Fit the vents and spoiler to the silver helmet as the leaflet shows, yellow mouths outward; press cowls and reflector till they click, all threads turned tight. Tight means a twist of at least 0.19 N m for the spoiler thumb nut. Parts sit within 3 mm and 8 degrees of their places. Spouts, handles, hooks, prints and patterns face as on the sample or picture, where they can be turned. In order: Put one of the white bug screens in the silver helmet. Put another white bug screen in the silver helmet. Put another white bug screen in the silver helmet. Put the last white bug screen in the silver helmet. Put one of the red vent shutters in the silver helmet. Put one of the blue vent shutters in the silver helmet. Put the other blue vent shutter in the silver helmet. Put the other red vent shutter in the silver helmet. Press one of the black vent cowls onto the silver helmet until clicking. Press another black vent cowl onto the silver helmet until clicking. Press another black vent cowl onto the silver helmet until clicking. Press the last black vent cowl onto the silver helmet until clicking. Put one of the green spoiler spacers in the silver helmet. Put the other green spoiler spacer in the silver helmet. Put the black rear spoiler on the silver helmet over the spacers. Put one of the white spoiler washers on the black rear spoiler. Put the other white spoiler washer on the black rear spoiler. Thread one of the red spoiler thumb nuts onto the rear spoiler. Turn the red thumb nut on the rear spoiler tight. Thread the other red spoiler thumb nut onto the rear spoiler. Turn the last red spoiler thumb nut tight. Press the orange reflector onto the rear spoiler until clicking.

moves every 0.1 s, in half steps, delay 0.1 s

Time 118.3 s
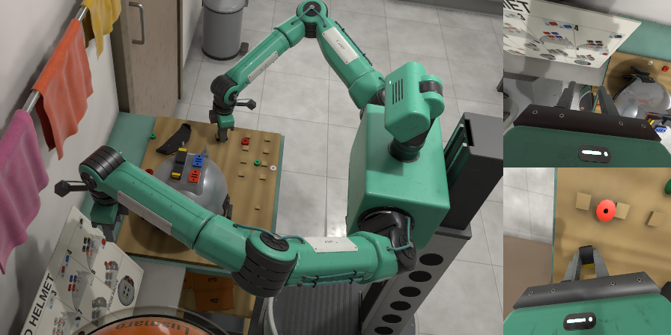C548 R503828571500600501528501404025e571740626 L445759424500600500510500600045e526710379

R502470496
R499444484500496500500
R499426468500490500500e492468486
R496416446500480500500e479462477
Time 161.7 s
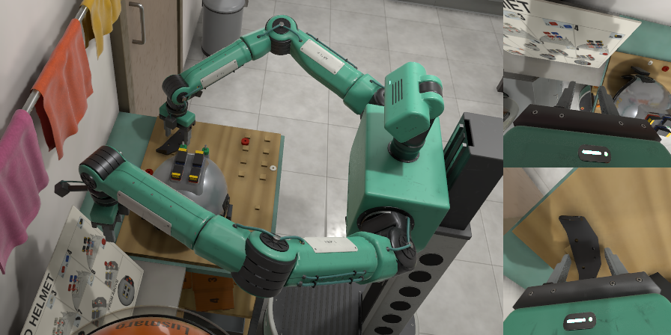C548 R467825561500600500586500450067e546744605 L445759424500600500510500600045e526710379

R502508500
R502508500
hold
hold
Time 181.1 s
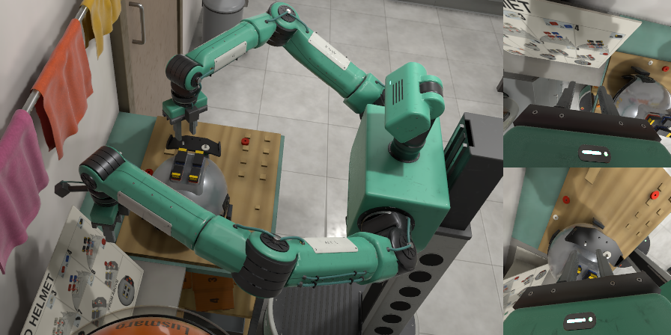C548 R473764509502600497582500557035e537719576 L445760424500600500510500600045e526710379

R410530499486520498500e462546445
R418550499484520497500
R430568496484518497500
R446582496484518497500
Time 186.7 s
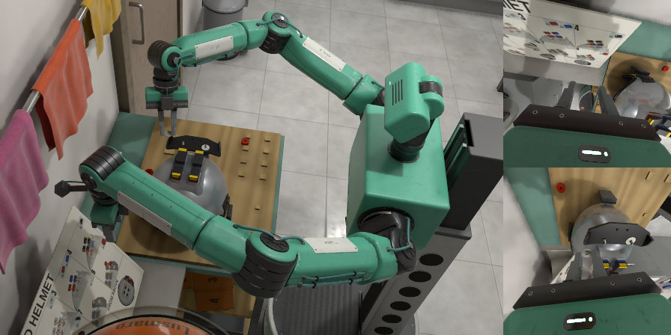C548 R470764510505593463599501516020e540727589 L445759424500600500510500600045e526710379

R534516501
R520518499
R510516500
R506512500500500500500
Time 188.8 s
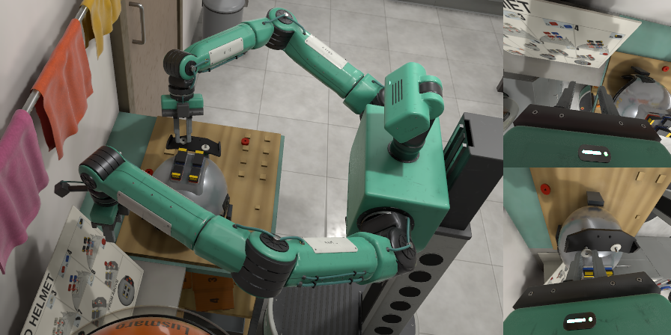C548 R477771509506593463599500516020e542730594 L445759424500600500510500600045e526710379

R502508500
R504508500
R504506500
R502508502
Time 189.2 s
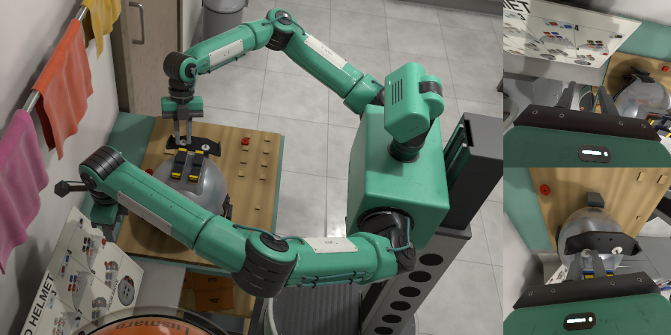C548 R477773509506593463599501516020e542731594 L445759424500600500510500600045e526710379

R502508502
hold
R502500500
hold
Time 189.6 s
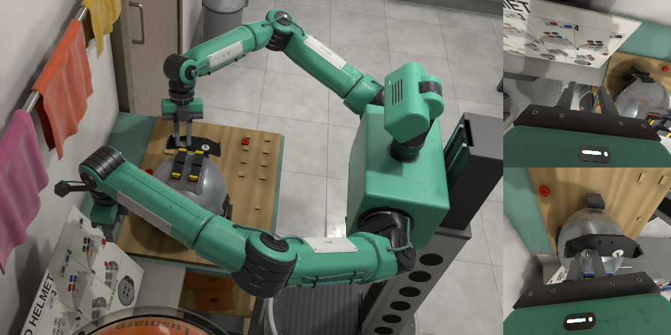C548 R476775509506593463599501516020e541732594 L445759424500600500510500600045e526710379

hold
hold
R504498500500500500510
Re498496496
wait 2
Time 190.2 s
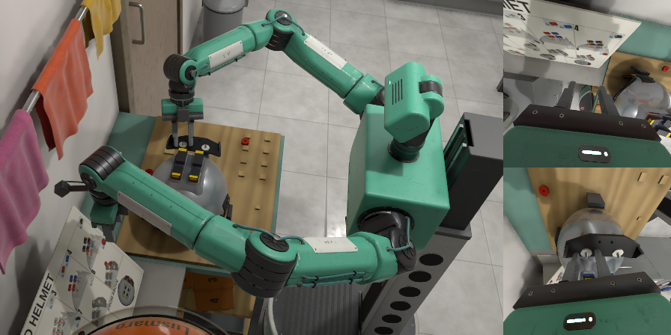C548 R477774509506593463599500516030e542731594 L445759424500600500510500600045e526709379

hold
hold
R502486502
R502474502
R508464510504500502500
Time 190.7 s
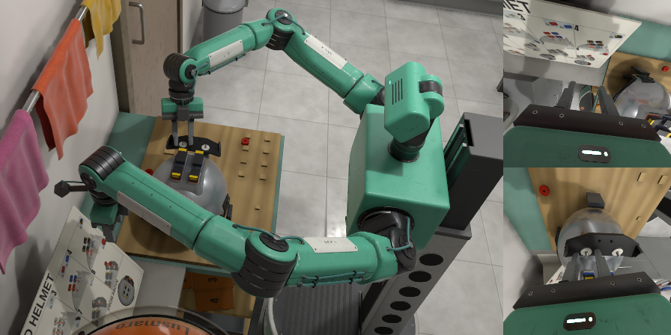C548 R477772509506593463599500516030e542730594 L445759424500600500510500600045e526709379

R519466521508500502511
R537480543512500502500
R554502564516500501500
R564522576518500503500e548492556
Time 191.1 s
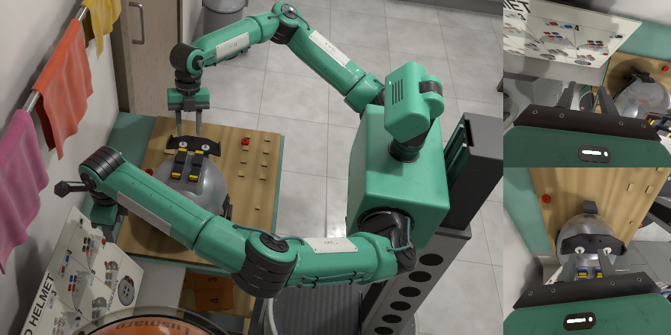C548 R483769518504596471599500516041e547726600 L445759424500600500510500600045e526709379

R567534578518500503500e552494556
R566544576518500501500
R564548576520498501500
R562554572520498501500
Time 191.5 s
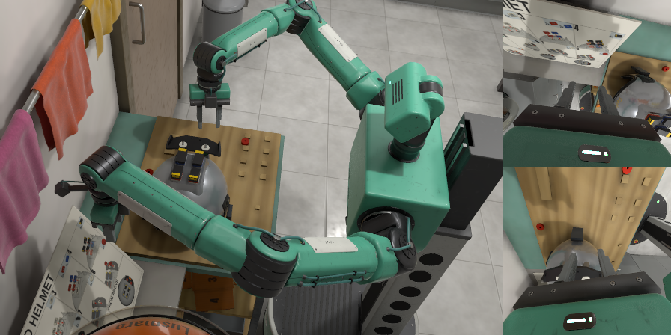C548 R496778534502599484599501517041e559726612 L445759424500600500510500600045e526710379

R560558570520498501500
R558564568518498501500
R556566564514498502500e545524543
R556568562510500502500e547526541
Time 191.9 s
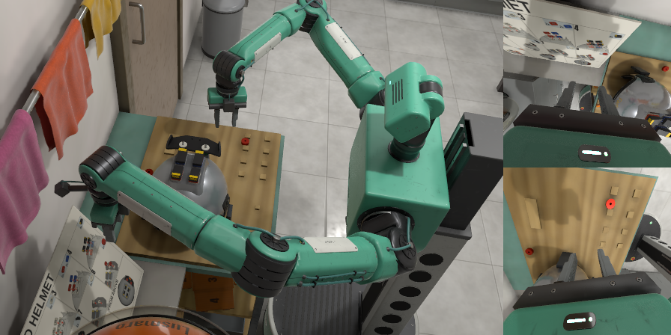C548 R508791548500600497598500518041e568731622 L445759424500600500510500600045e526710379

R556568560508500502500
R554568556504498500500
R550570552
R544566547
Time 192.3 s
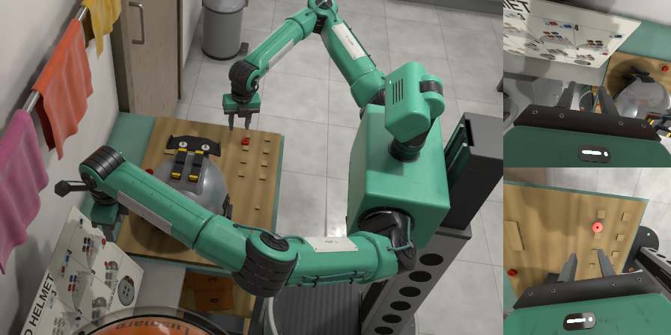C548 R519806561500600500598500519041e580739630 L445759424500600500510500600045e526710379

R535562537
R525552525e522522513
R516542513e510512506
R508528506
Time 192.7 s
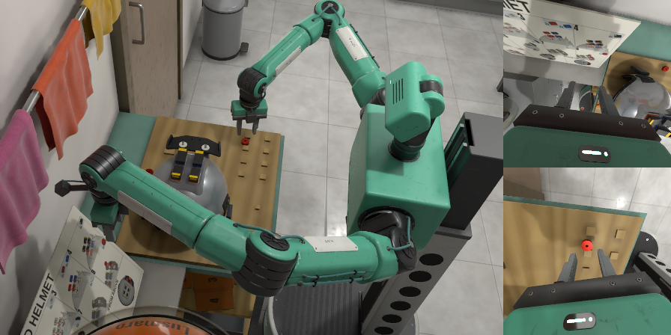C548 R524818567500600500598500519041e586744634 L445759424500600500510500600045e526710379

R504516502
R502508500
hold
R500500500500498500500
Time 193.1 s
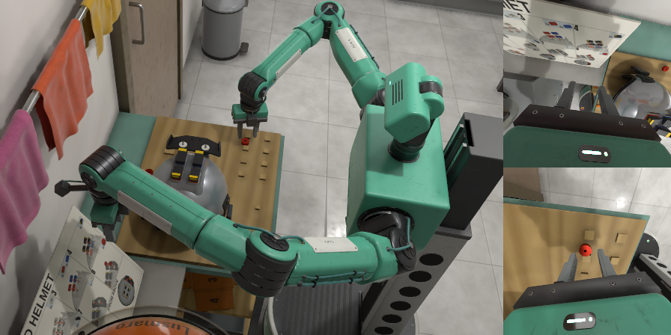C548 R524820567500600500598500519041e586745634 L445759424500600500510500600045e526710379

R500498500
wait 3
R502498498
R502498496
hold
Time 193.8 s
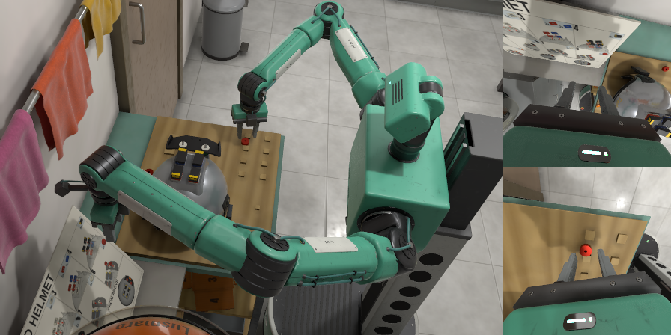C548 R524820567500600500598500519041e586745634 L445759424500600500510500600045e526710379

hold
hold
R500510500
R498524500
R498530500
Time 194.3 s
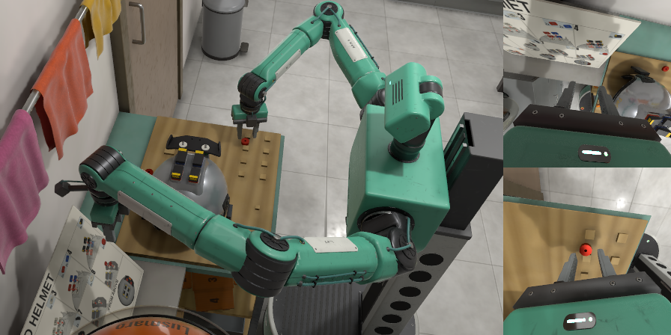C548 R524822567500600500598500519041e585746634 L445759424500600500510500600045e526710379

R500528498
R502520498
R502510498
hold
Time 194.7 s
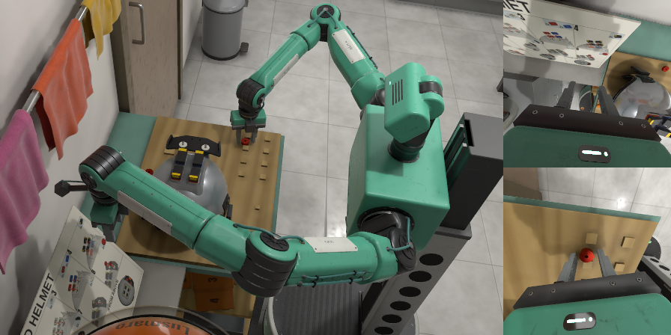C548 R524827567500600500598500519041e584748634 L445759424500600500510500600045e526710379

R502500500
R502500500500502502479
hold
R502498498500500500500
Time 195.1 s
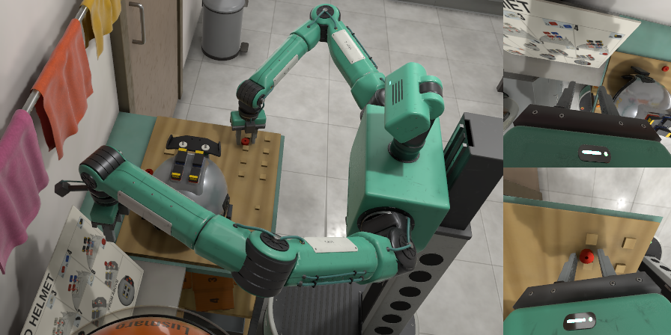C548 R524828567499600500598501519027e584748634 L445759424500600500510500600045e526710379

hold
hold
R502498500500500500493
R502498500500500500504
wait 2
